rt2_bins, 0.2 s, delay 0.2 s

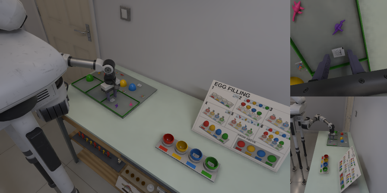R 617 71 37, 0 0 -100, -99 13 0, 41. Base. Camera 43 -550 761, 64 41 -65, 58 -82 5

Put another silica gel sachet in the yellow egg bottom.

0 128 128 127 128 128 128 194 128 128 128
